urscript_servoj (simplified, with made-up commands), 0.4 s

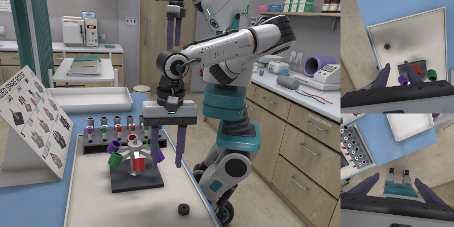R joints 146 1 -96 78 -34 98 -102, 299 57 351, 0 0 -100, 0 -100 0, 128. L joints 42 133 -66 94 120 -75 80, 149 667 120, 0 0 -100, 90 43 0, 52. Torso joints 332. Base. Camera 13 1221 486, 22 -90 -37, -96 -26 6
right: servoj([2.5458, 0.0238, -1.6711, 1.3615, -0.5998, 1.7064, -1.7853])
right: rq_move(0)
left: servoj([0.7402, 2.3173, -1.1569, 1.6443, 2.0936, -1.3069, 1.3913])
left: rq_move(152)
set_torso([0.332])
set_base([0.000, 0.000, 0.0000])

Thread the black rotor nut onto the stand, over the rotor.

left: servoj([0.8003, 2.3193, -1.3842, 1.5602, 2.1040, -1.1995, 1.4536])
set_base([0.000, 0.000, -0.0001])
